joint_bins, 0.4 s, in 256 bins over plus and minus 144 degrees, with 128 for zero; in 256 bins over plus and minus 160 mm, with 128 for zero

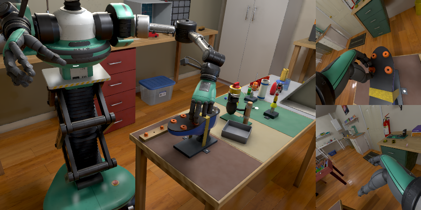R joints 62 64 -35 133 -141 78 -60, 527 -187 409, 63 56 -54, 70 -72 6, 96, tips 15 -12 123, 21 106 124, 4 106 125, -13 107 122, -28 104 102. L joints 93 63 -92 86 110 -54 -36, 561 274 170, -1 0 -100, -62 78 1, 21, tips 15 -28 124, 23 -65 125, 6 -65 125, -10 -40 66, -21 -39 60. Torso joints 266. Base. Camera 1136 -254 614, -75 47 -46, 51 86 5

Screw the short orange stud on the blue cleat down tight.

128 128 128 128 128 128 128 255 128 128 128 128 128 128 128 128 128 128 128 128 128 128 128 129 129 126 131 122 131 139 57 128 128 128 128 128 128 128 128 128 128 128 128 128 128 128 128 128 128 128
